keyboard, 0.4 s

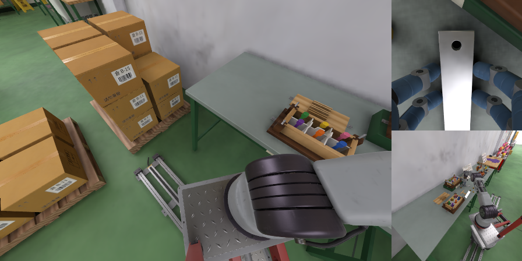R 933 505 44, 0 100 0, 99 0 -17, 35, tips 19 -25 147, 18 26 147, -18 25 146, -18 -25 147. Base. Camera 519, 0 83 56, 100 0 0

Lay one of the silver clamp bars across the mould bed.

> d1 r1 x19 thumb 0 16 -5 index 0 -17 -7 middle 0 -17 -7 ring 0 16 -7
